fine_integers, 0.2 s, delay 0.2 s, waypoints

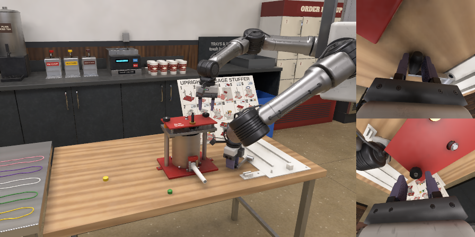R 536 128 279, 1 -1 -100, 97 25 0, 42. L 399 121 17, 2 -10 -99, -21 -97 9, 32. Base. Camera 160 1262 631, 39 -86 -33, -91 -42 1
53590,12777,27862,19131,24814,-14,4250,39872,12074,1688,30270,-3181,530,3178,0,0,0

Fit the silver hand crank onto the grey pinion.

53610,12773,27788,19133,24815,-12,4250,39855,12086,1706,30360,-3187,544,1178,20,12,1
